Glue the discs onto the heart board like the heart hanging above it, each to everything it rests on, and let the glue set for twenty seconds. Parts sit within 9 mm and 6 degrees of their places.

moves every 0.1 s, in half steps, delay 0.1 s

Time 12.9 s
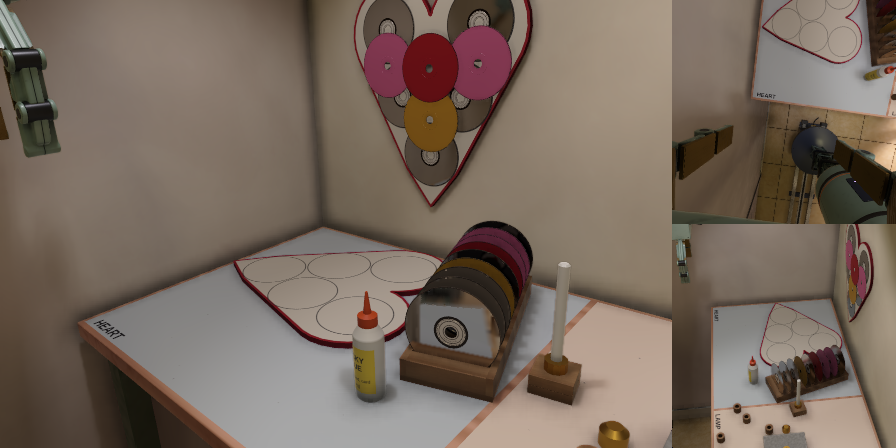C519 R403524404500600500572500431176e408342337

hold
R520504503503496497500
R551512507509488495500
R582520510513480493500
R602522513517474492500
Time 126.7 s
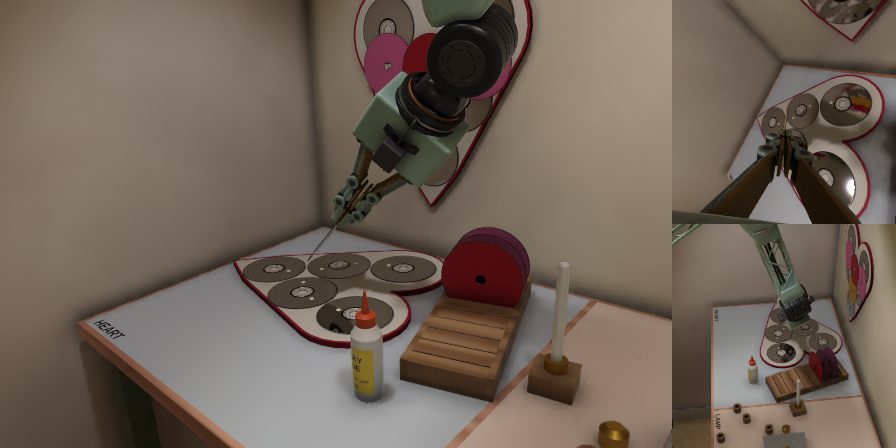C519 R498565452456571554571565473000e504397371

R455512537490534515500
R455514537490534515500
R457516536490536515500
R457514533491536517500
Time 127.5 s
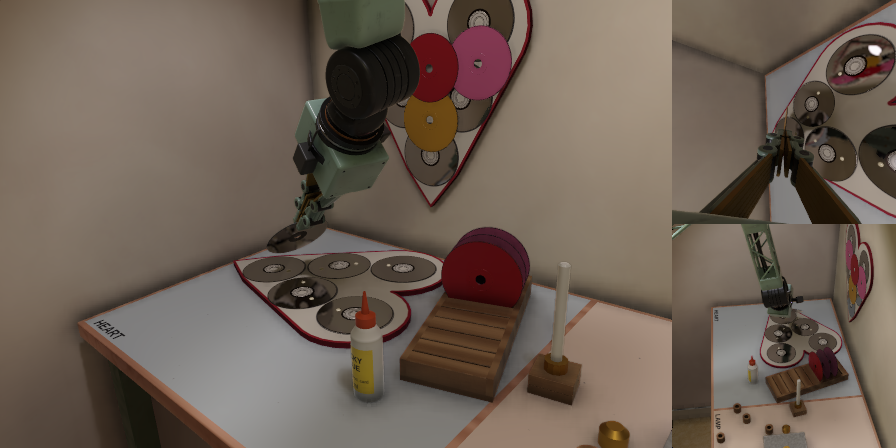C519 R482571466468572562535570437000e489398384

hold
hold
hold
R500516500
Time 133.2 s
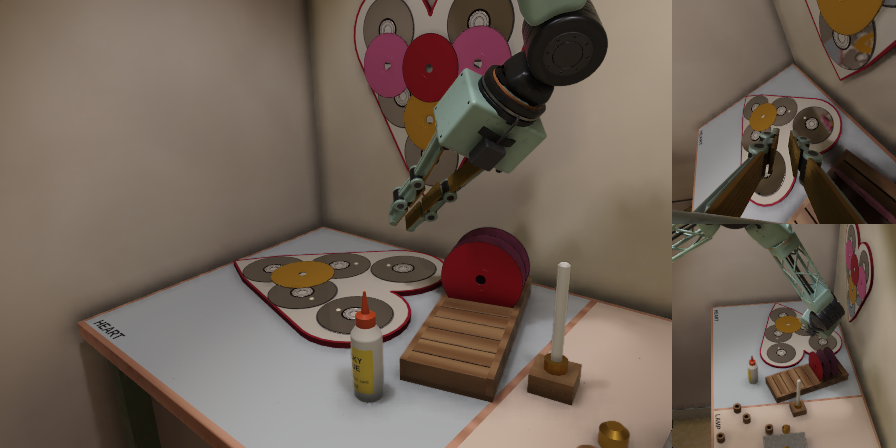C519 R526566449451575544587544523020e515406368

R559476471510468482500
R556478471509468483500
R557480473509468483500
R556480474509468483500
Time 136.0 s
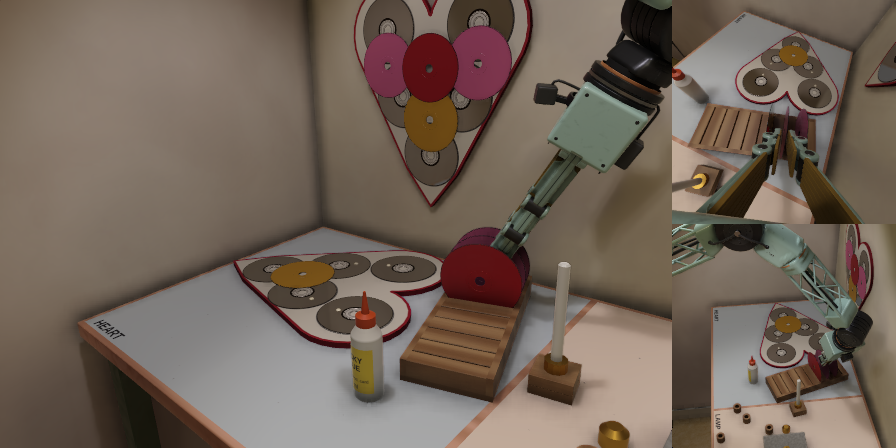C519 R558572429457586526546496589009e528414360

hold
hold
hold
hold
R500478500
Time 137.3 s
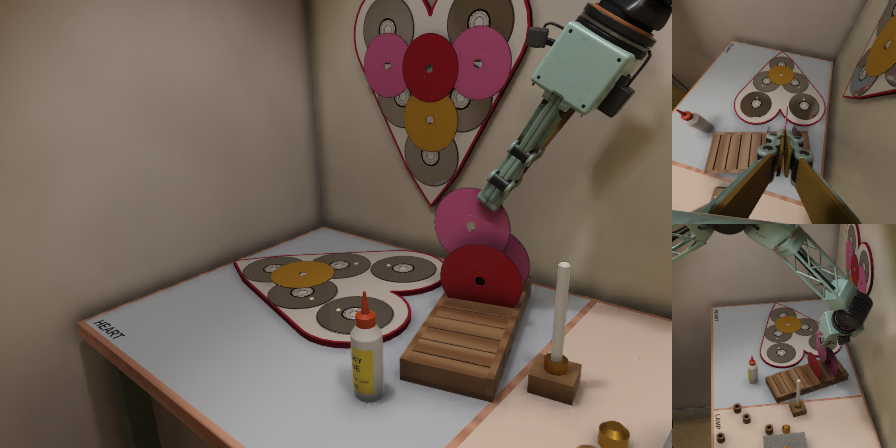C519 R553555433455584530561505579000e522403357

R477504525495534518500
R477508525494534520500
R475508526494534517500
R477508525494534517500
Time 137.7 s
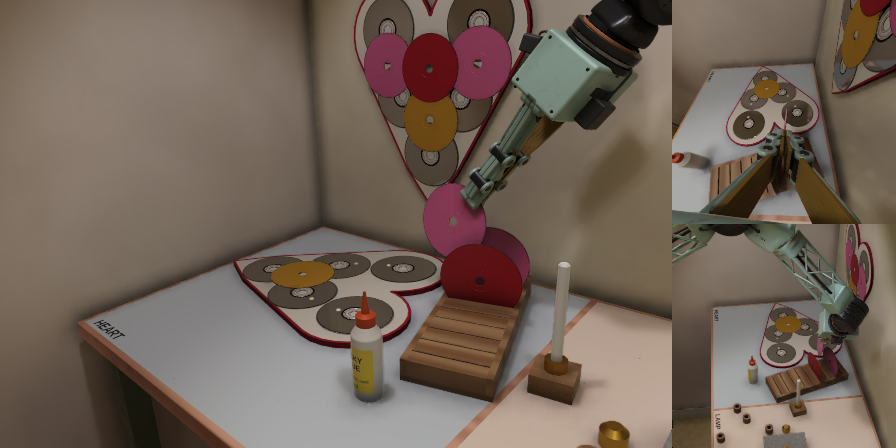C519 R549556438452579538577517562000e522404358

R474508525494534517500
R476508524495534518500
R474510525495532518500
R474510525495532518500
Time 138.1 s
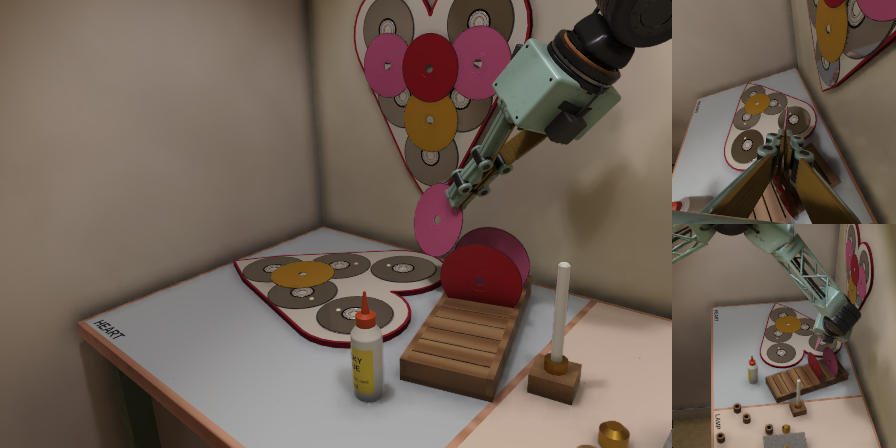C519 R543558444453575546587530540000e521404359

R474510525494532517500
R474510525494534517500
R474510525494534517500
R474510525493534518500
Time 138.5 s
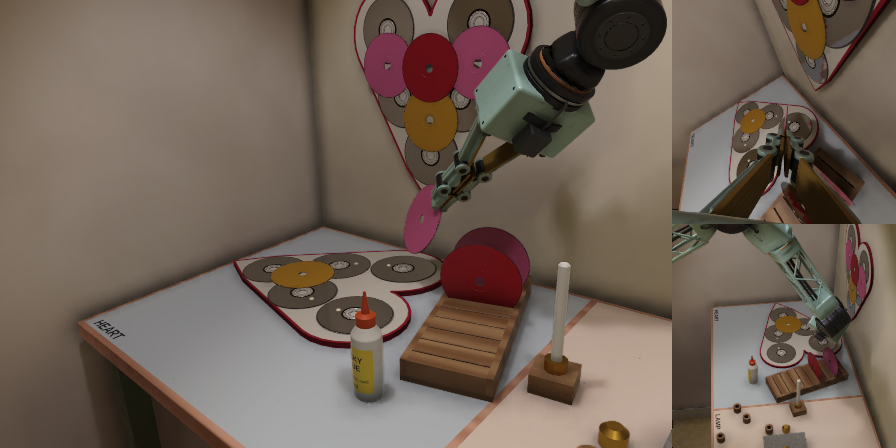C519 R538560449456572554589542517000e520404361

R476510524493532518500
R473510524494532517500
R474510525494534517500
R474510525494534517500
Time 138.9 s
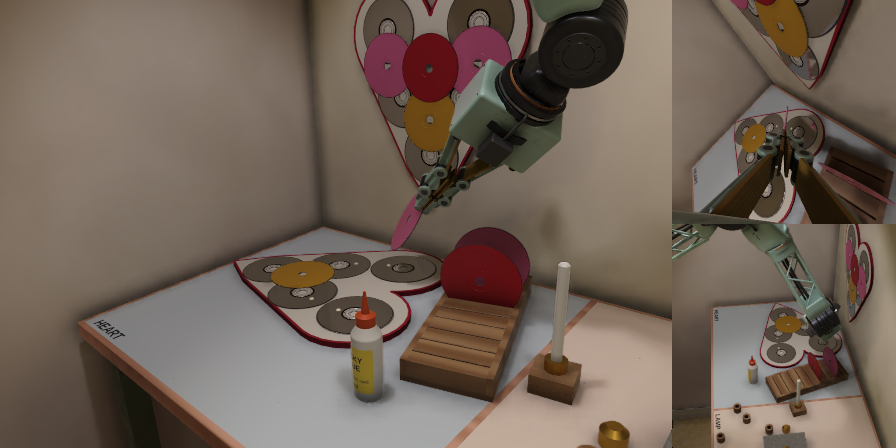C519 R532562454460569560584554494000e518404363

R474510525494532517500
R474510525494532517500
R474510525494534517500
R473510524494534517500
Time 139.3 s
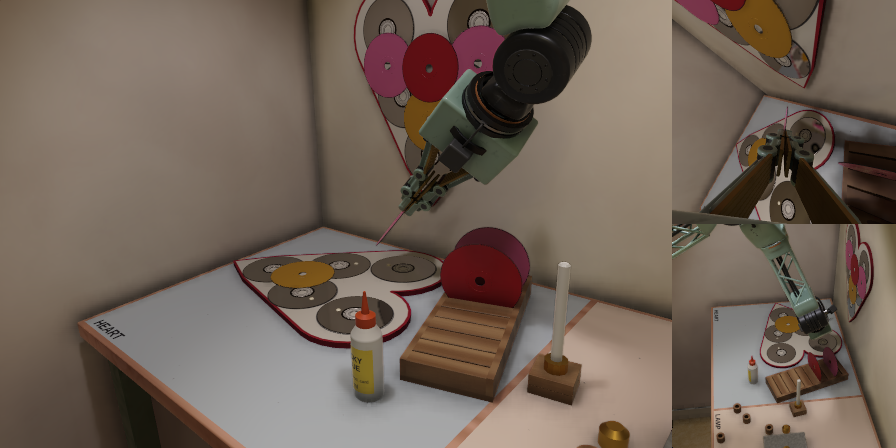C519 R527564459467568566573563472000e514403367

R474510525494534517500
R474512525493532518500
R476512524491532517500
R476510524493532515500
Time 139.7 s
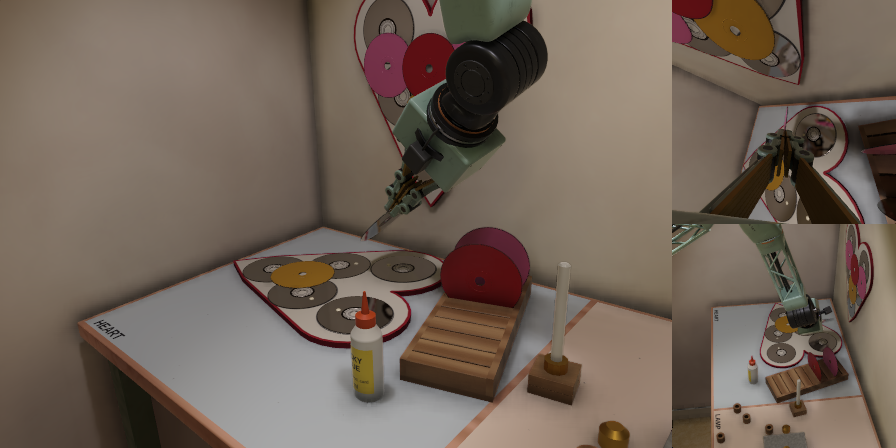C519 R522567464474567570555569453000e509402371

R473510524494534517500
R476512524494534517500
R477514522494534517500
R476514521493532515500
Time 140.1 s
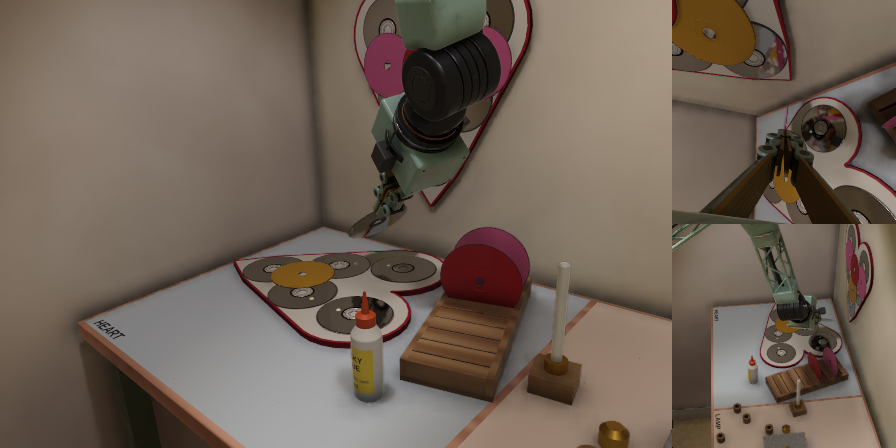C519 R517569469483568572533572439000e503402377

R477514519493532515500
R481512518494528514500
R487510512496522510500
R493506507497512506500
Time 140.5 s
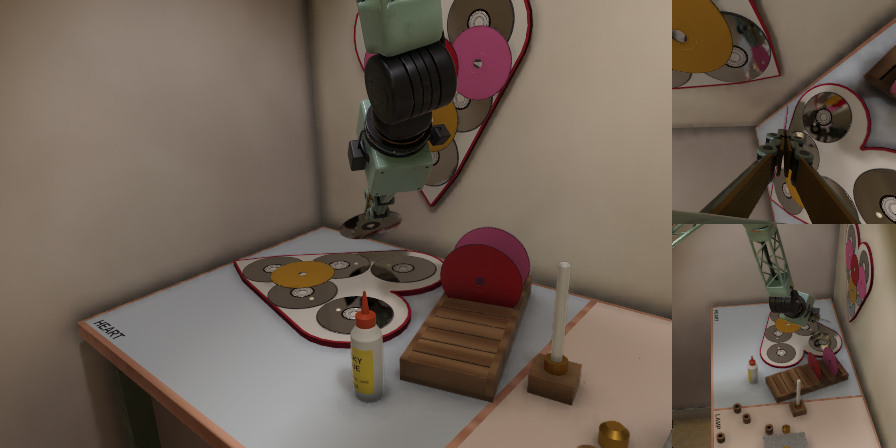C519 R512572473491570571511572431000e496401382

hold
hold
hold
R500518500
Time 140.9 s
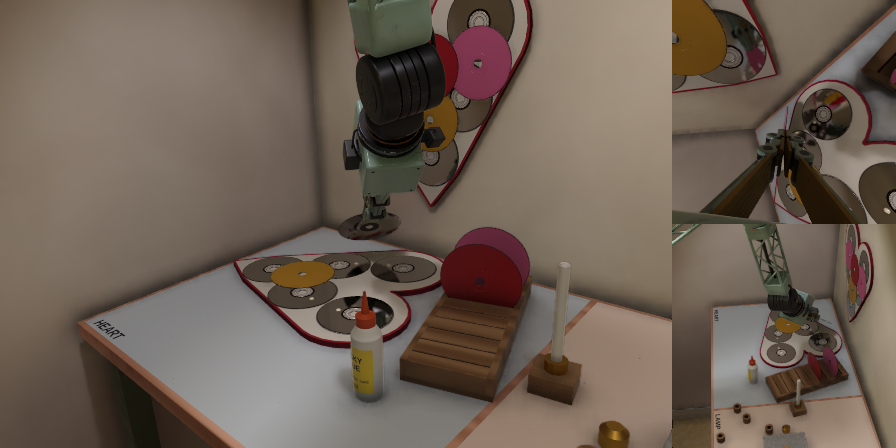C519 R512572474492570571507571430000e494401384

R500532500
R501534501
R503520500501500499514
hold
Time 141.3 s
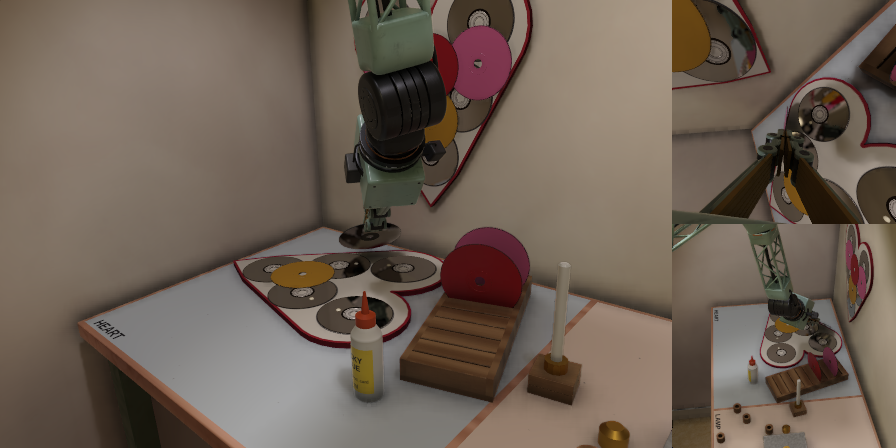C519 R512578474492570571507571430000e496405386

R500504500
hold
hold
hold
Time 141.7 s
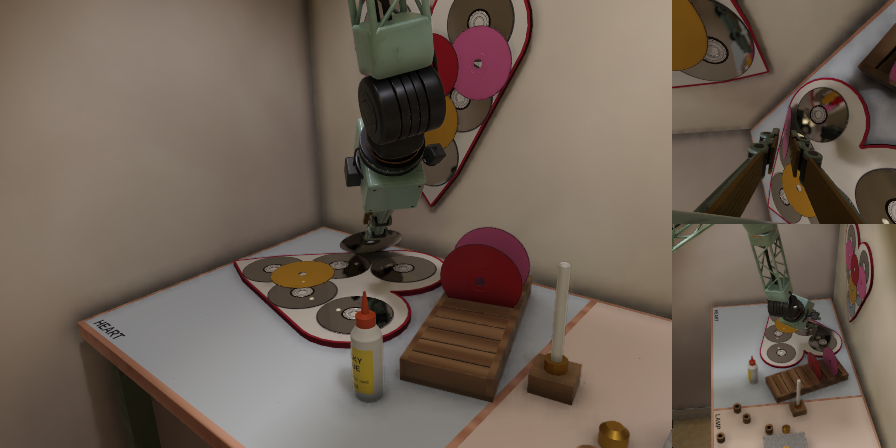C519 R512578474492570571508571430020e497407386

R500502497
R502518484
R503538472
R503552469
R502554476
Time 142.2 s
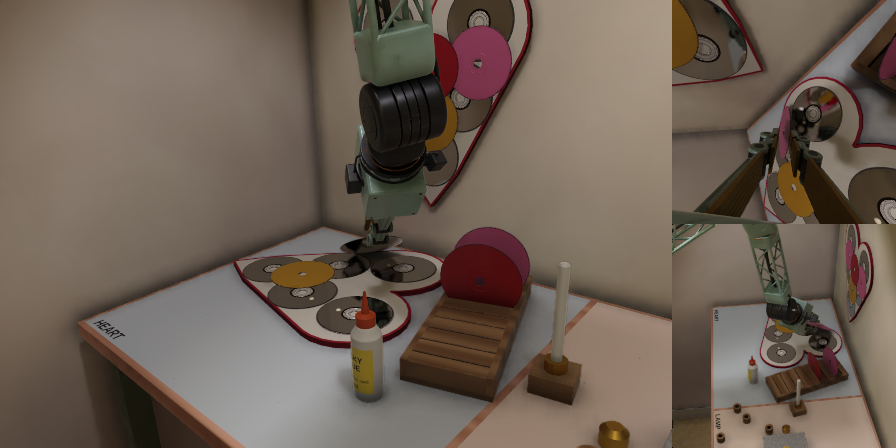C519 R512582471493570571508571430020e499409386

R500548483
R500536489
R502520487
R503506483
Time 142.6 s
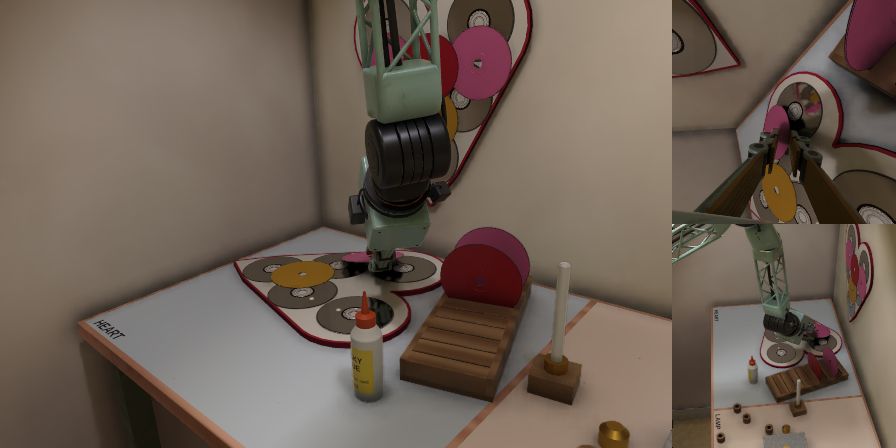C519 R512592467492570571508572431020e504417388

R503498477
R500496477
R502490482499500501500
R502484487
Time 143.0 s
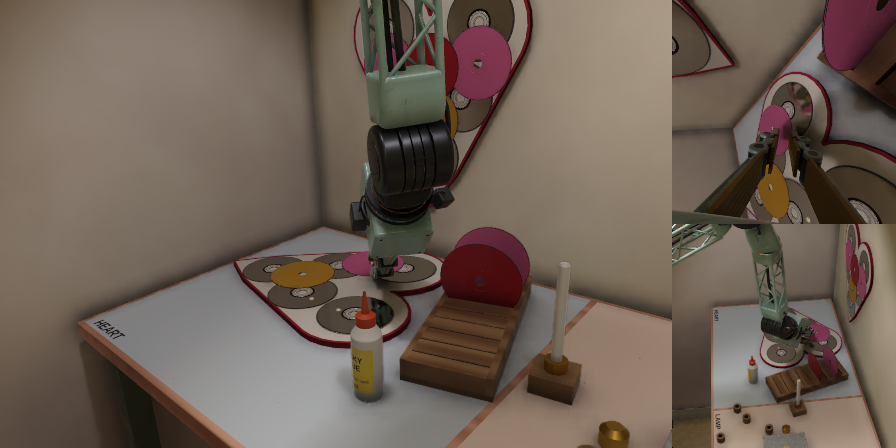C519 R513592463493570571508572431020e506417387

R500486494
hold
hold
hold
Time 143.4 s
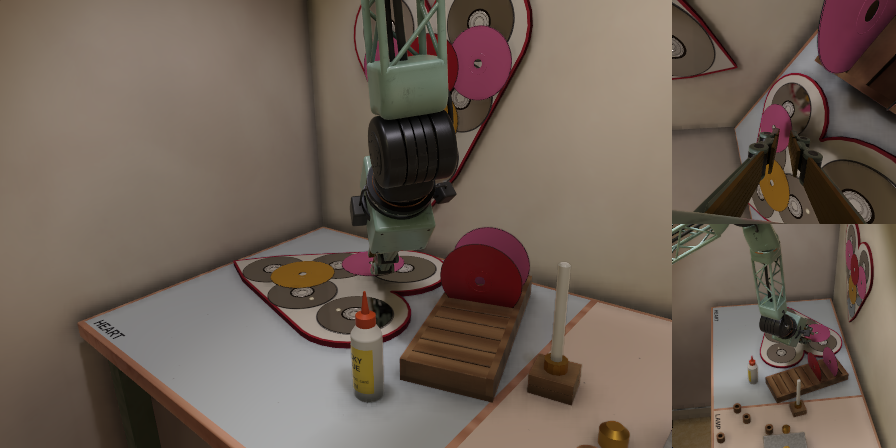C519 R513590461492570571507571430020e506414385

R506490494501490496500
R513480490503478489500
R519472485503470486500
R520472483503466483500
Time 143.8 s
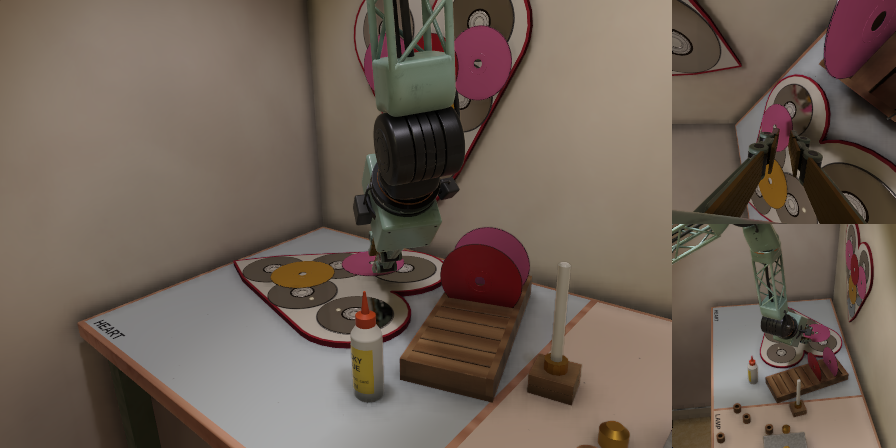C519 R514588460490570571515571432020e507413383

R522470482503464483500
R524470482503464483500
R523472483503464483500
R524474485503464483500
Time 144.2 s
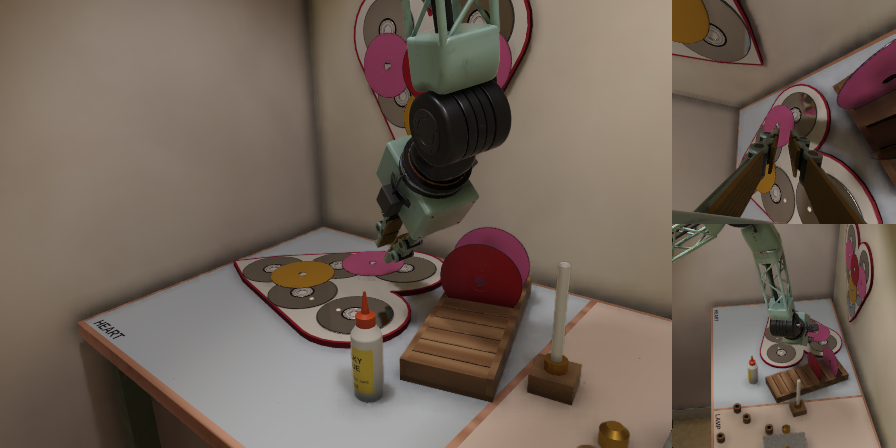C519 R519582457481570569540569440020e511409376

R524472485505464485500
R524472485505464485500
R524474482503464483500
R524474482503464483500
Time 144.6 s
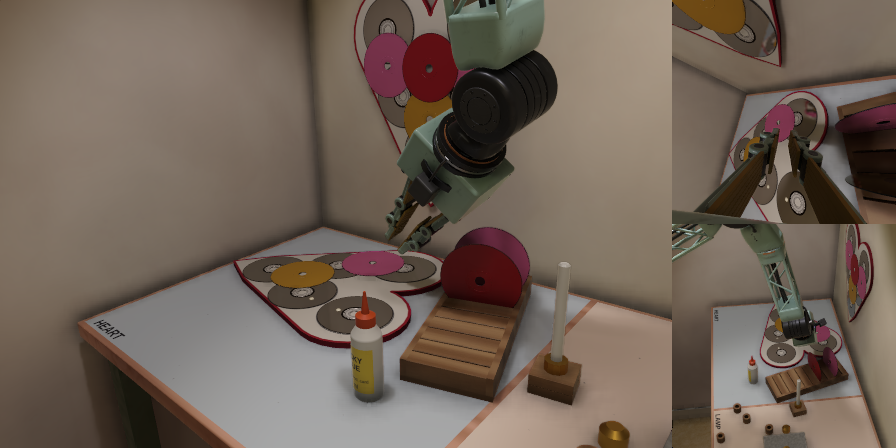C519 R524576453473571565562565455020e514406370

R526476484503466483500
R527476482503466483500
R526476484503464483500
R527478482503464483500
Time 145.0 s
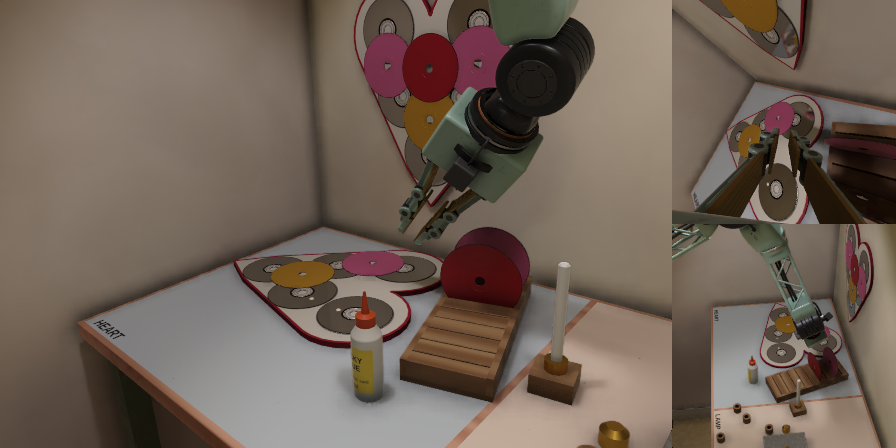C519 R529571450466573559579556475020e516404365

R527478482503466483500
R527478482505466482500
R527478482505464482500
R527480482503464483500
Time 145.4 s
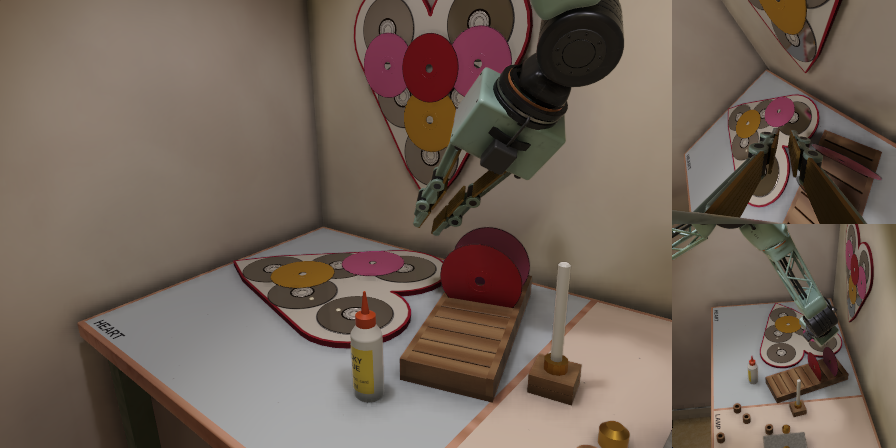C519 R535566446462576552589546498020e517402362

R529482484502464482500
R527482482502466482500
R529482484503466483500
R529482484503466483500
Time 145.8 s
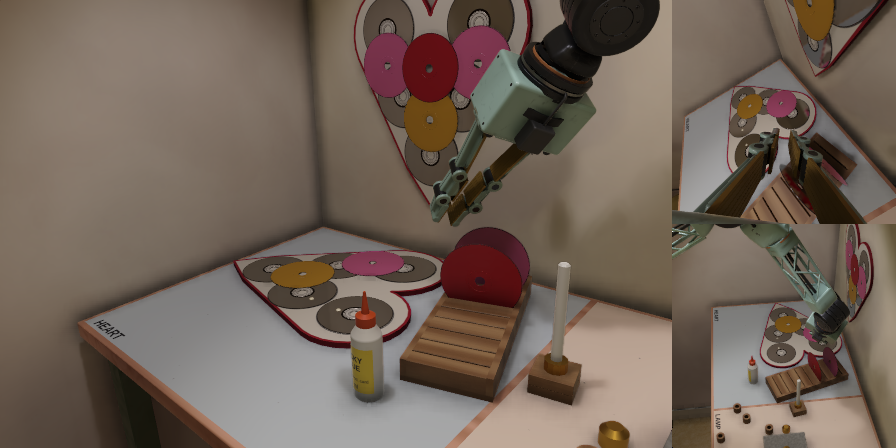C519 R540562442459580543591534523020e517401360

R530484485503464483500
R531486486502464482500
R533490488502464482500
R531494489503466480500
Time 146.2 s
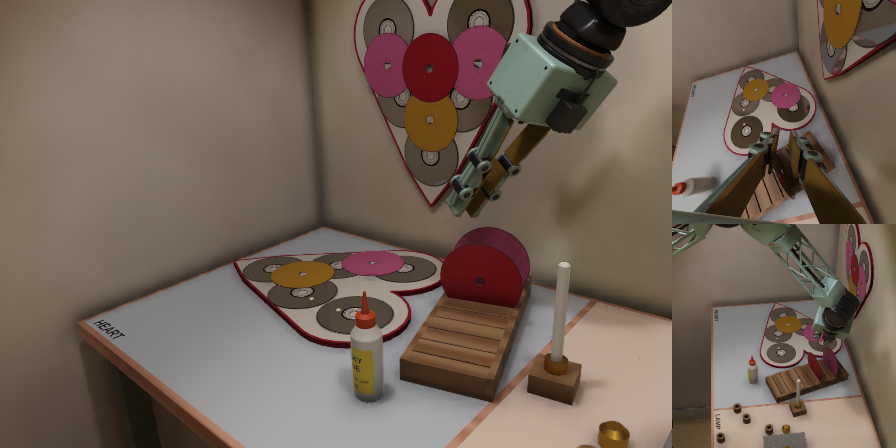C519 R547559439459584535586522547020e518401360

R534496492505466482500
R534500495505466482500
R535504496502464482500
R534508498502464482500
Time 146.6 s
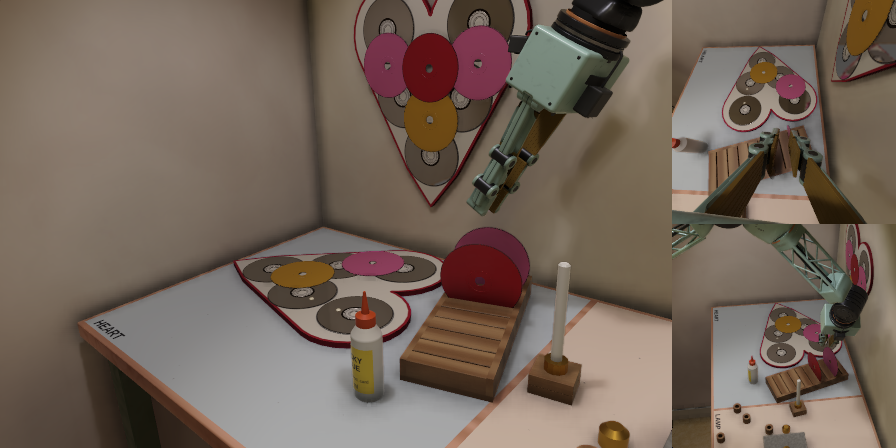C519 R554558437463588528573510567020e518402360

R534510501503466480500
R534512503503466480500
R527510505503472483500
R521510505502480487500
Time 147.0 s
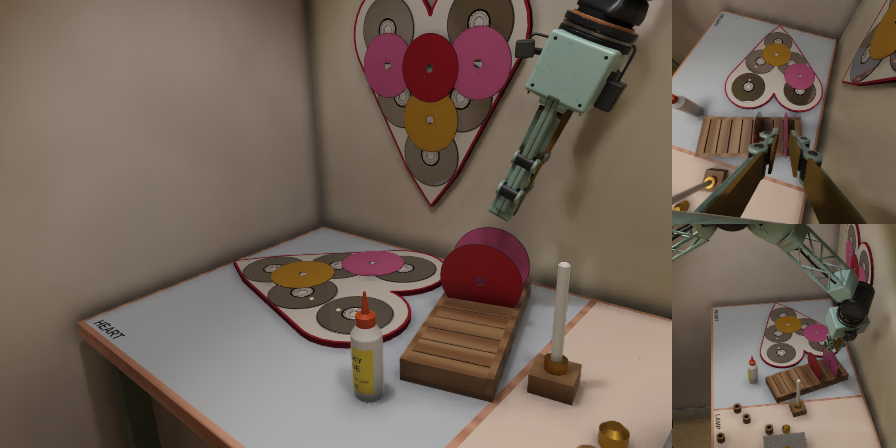C519 R561560436468592521554500584020e518404363

R510508502502488493500
hold
hold
hold
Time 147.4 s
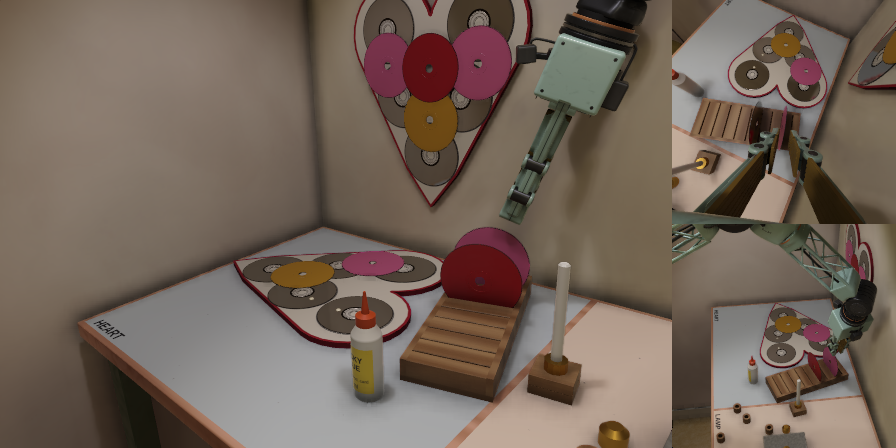C519 R564561437471594519545496589020e518406364

R494518506
R489538508
R486548511
R487540507500500500492
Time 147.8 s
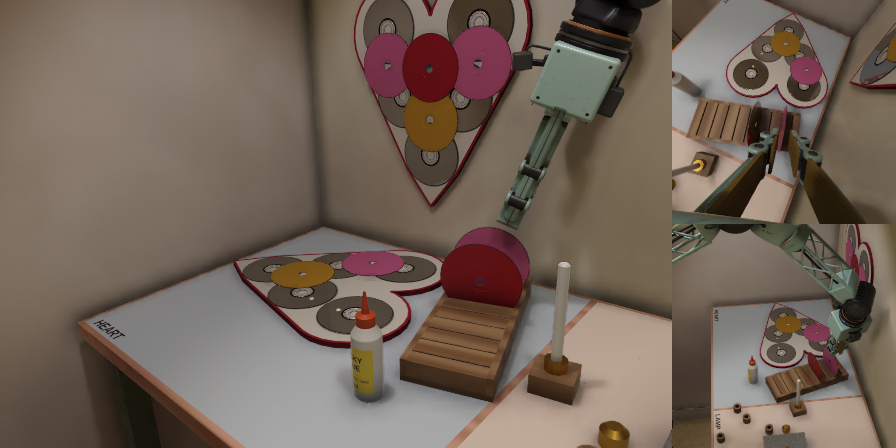C519 R562565438471594519545496589020e519408366

R489524497
R489514488
R492504489
hold
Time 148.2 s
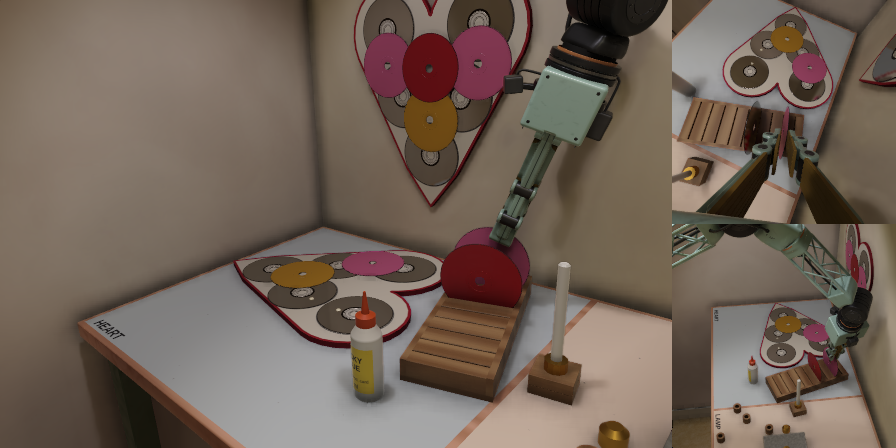C519 R560571438470594519545496589012e519410367

hold
R501500499499500499488
hold
hold
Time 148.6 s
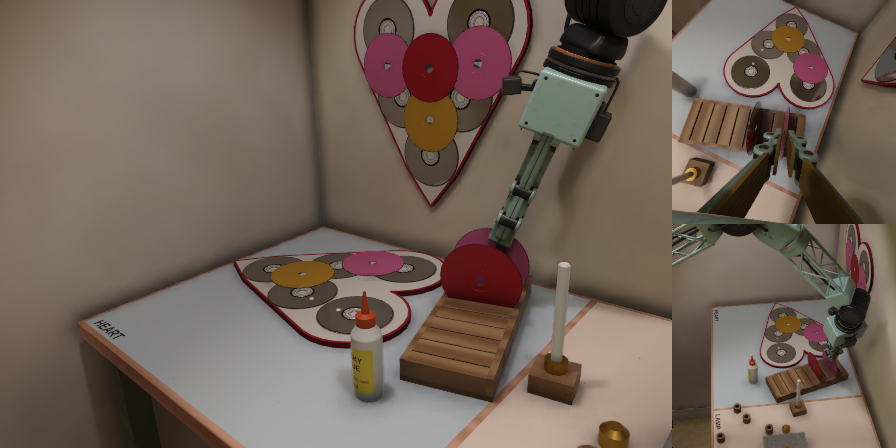C519 R560571437471594519545496589003e519409367

hold
hold
hold
R500478500
R497454500
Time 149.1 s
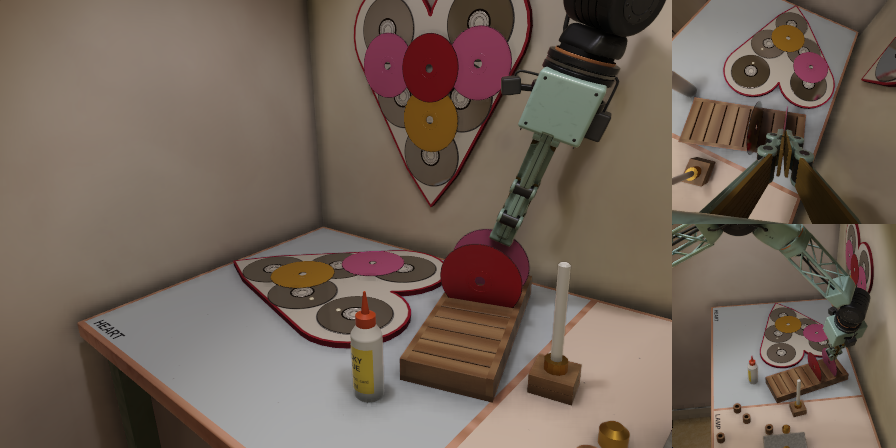C519 R560571437471594518545496589000e519409367

R493424501500500500500
R486414503499502501500
R473432509494514508500
R460462516490526515500
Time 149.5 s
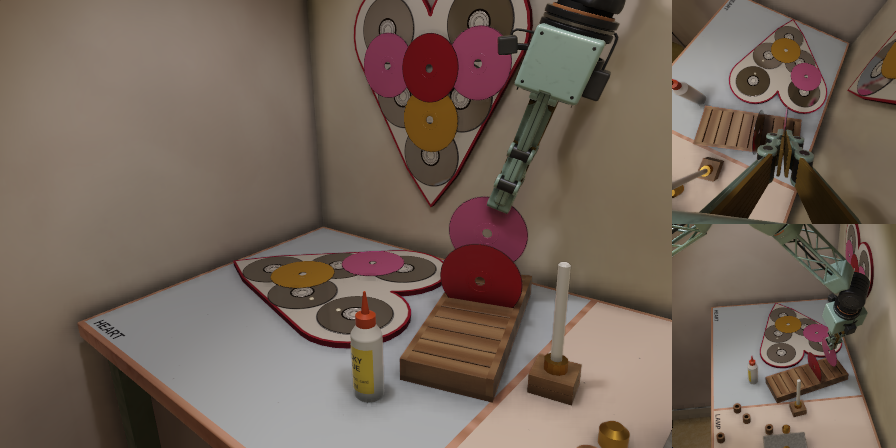C519 R558556437472594519547496588000e514400364

R453488520488532520500
R450494520488532520500
R449496519490534518500
R445498517490534518500
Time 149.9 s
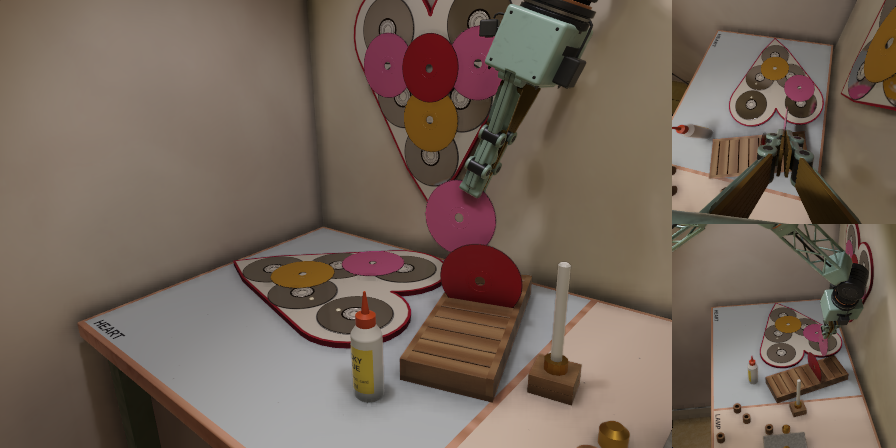C519 R548552441465592518566510575000e510398366

R442500512488534520500
R442504506488532520500
R445510503488532520500
R448514498490532518500
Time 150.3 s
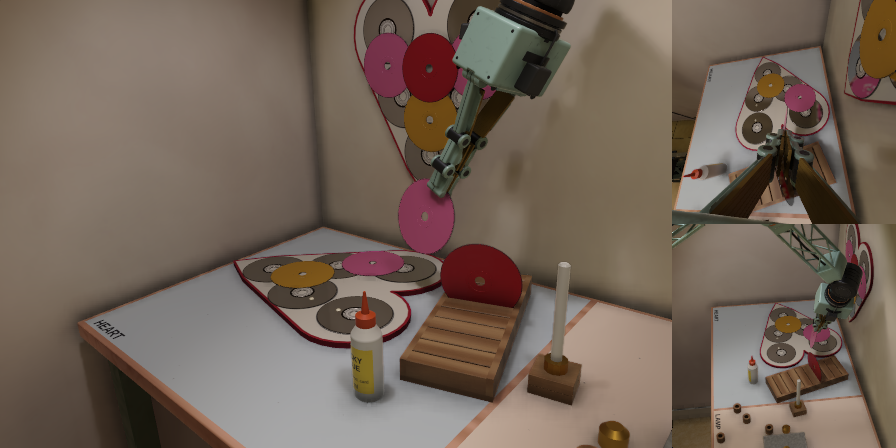C519 R536553444459589520580524555000e508397367

R448516495490534518500
R448516492488534520500
R448518492488534520500
R449520491488532520500
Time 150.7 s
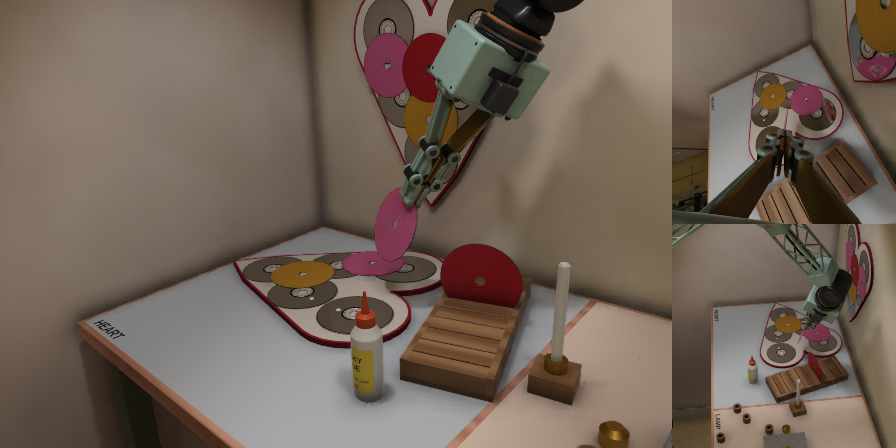C519 R525556443453585524587538532000e507397368

R449520491488532517500
R451520489488532517500
R448520489487534518500
R451520489488534520500
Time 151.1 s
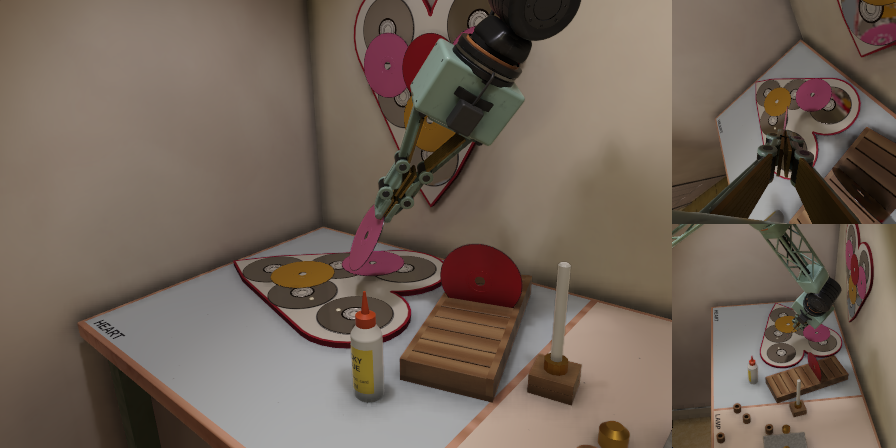C519 R514560441450582528586551507000e506396368

R451520489490532518500
R451522489488532517500
R451522489487532518500
R452522488487532518500
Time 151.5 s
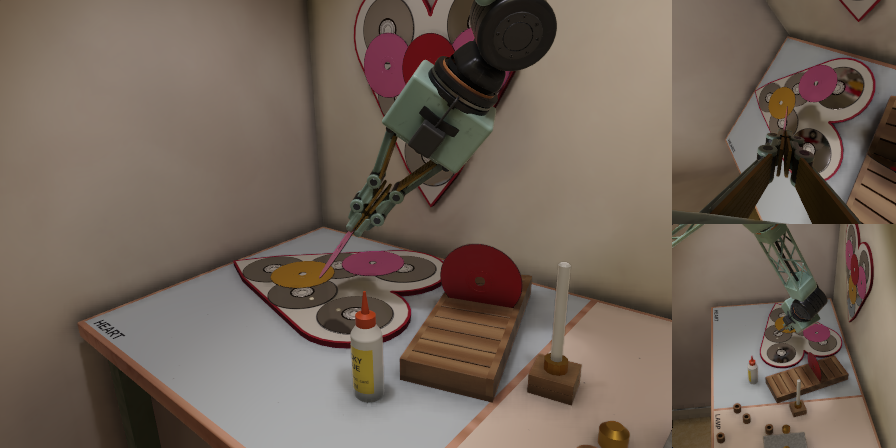C519 R504565438447578535578561482000e506397368

R455524488488532517500
R456524489488532517500
R465520492490528515500
R475516494491520511500
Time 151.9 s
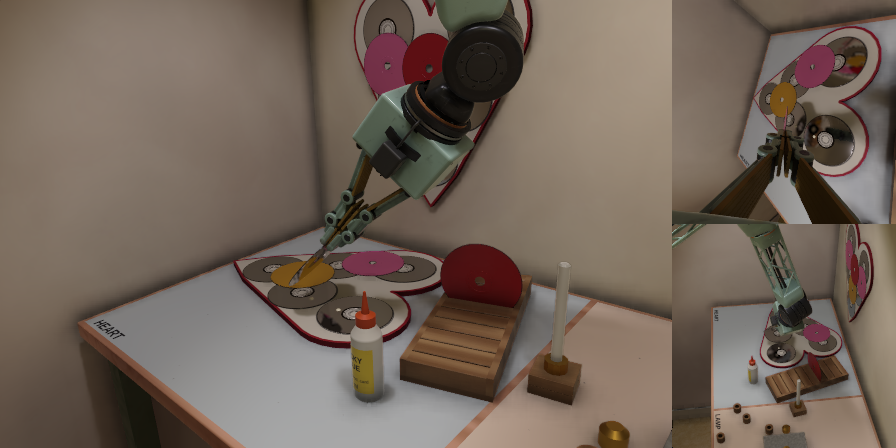C519 R495570436447574541563567460000e506398370

R489508497496510507500
hold
hold
R500500500
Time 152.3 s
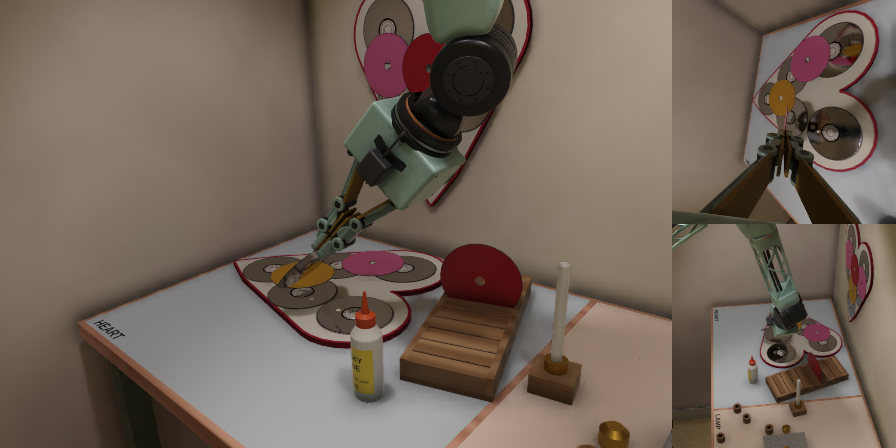C519 R492571436447573542557568454000e507399370

hold
R500508500
R500524500
R500532500
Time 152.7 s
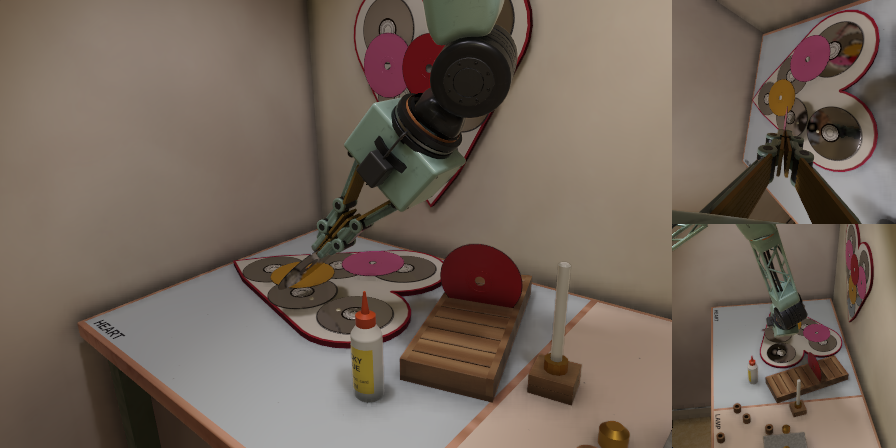C519 R492572436447573542557568454000e507399371

R500528500
R500516500501502499514
hold
R499500499499500499500
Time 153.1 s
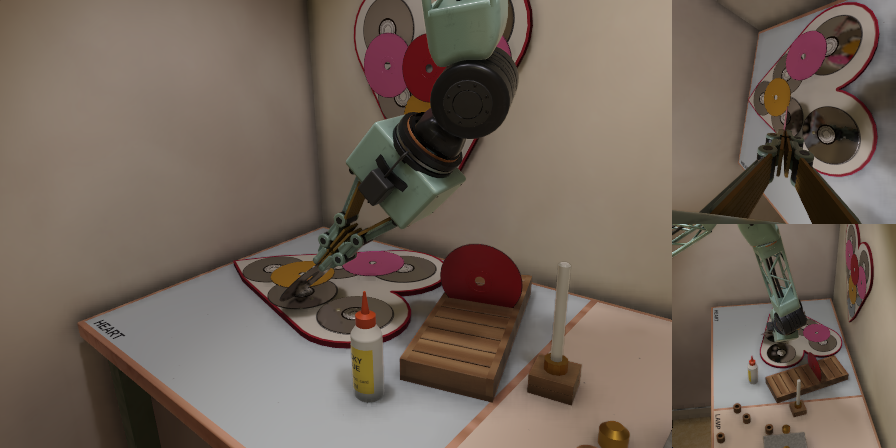C519 R492577436447573543557568454004e509404373

hold
hold
hold
R507512496
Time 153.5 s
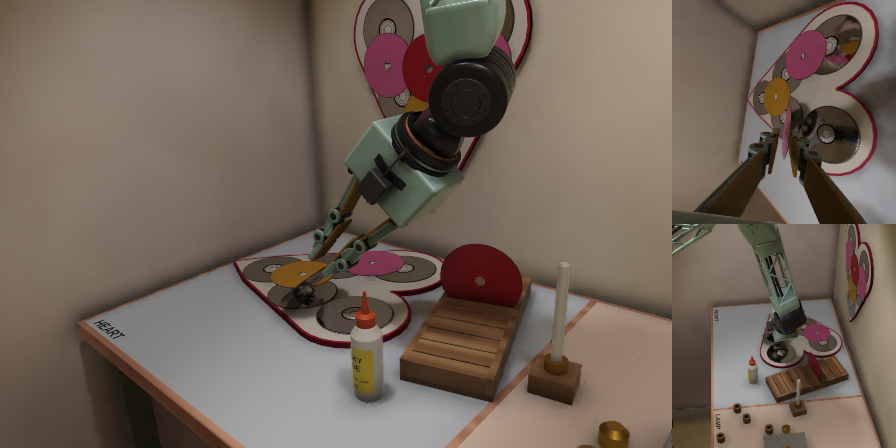C519 R492577436447574542557568454020e509404373

R520532483
R529550478
R526556481
R519554488
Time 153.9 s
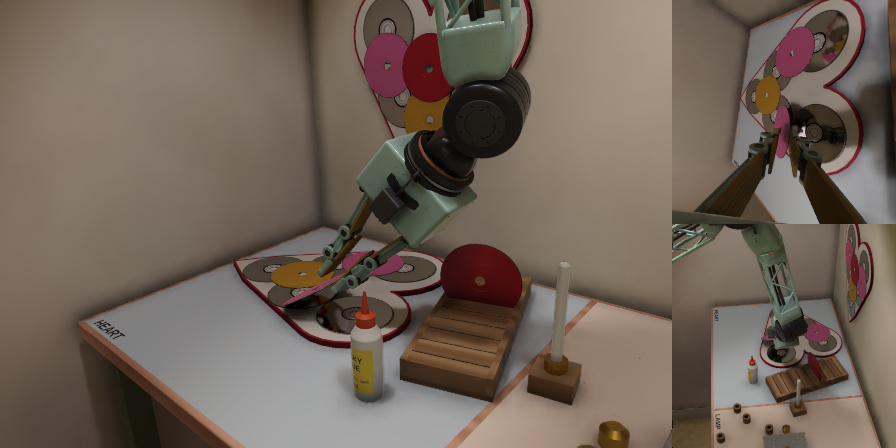C519 R496584432447573542557568454020e514408372

R510546490
R509532492
R512514489
R517502486
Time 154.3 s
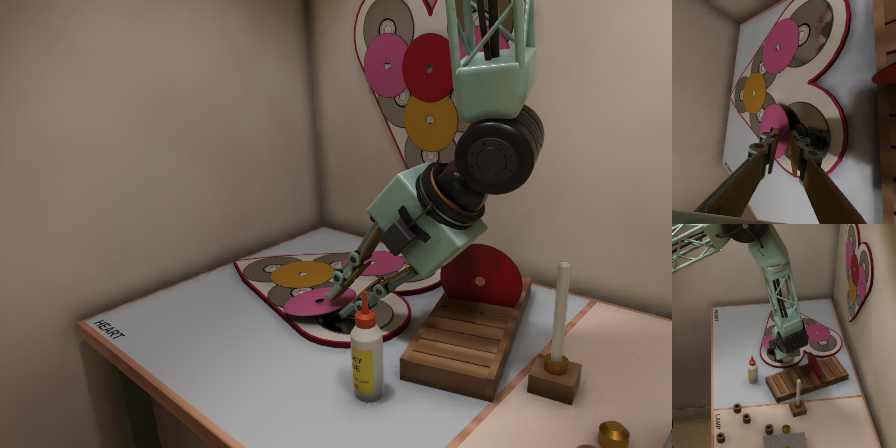C519 R499593431446573542557568454020e519417373

R519496485
R513492490
R501488499
R477486519
